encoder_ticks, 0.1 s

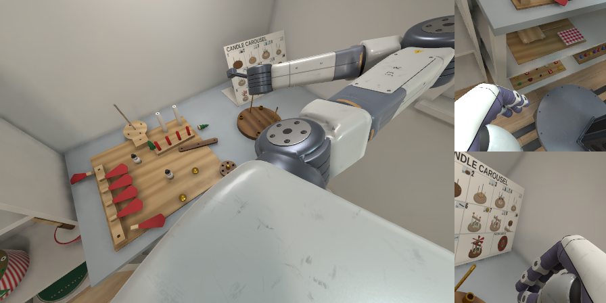R joints 64 121 -80 138 28 -93 112, 255 -630 981, 3 -45 -89, 9 -89 45, 0, tips 15 41 124, 23 50 125, 6 50 125, -10 41 62, -22 40 57. L joints -57 39 48 133 95 -92 -11, 151 333 824, -57 -37 -74, -79 49 37, 96, tips 15 12 123, 21 -106 124, 4 -106 125, -13 -107 122, -28 -104 102. Torso joints 639. Base. Head -58 55. Camera 88 -61 1339, 30 -49 -82, -85 -53 0
2772,3423,1133,3614,2371,992,3318,0,15,41,124,23,50,125,6,50,125,-10,41,62,-22,40,57,1399,2491,2593,3557,3124,1006,1922,96,15,12,123,21,-106,124,4,-106,125,-13,-107,122,-28,-104,102,639,0,0,2048,1388,2673

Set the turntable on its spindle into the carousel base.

2751,3394,1074,3603,2322,1000,3378,0,15,43,124,23,49,125,6,50,125,-10,40,62,-21,40,57,1399,2491,2593,3557,3124,1006,1922,96,15,12,123,21,-106,124,4,-106,125,-13,-107,122,-28,-104,102,639,0,0,2048,1389,2673
